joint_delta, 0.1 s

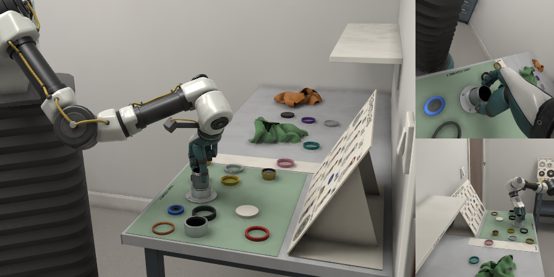R joints 23 30 84 67 -105 -82, 443 -324 72, 0 0 -100, 1 100 0, 49, tips 15 15 125, 23 79 126, 6 79 126, -10 40 66, -22 39 59. Torso joints 404. Base. Camera 159 -1483 604, 24 91 -34, 96 -27 -3

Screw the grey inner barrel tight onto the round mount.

R500500500500500501490t500504500i500496500m500495500r500500500l500500500 B500500500
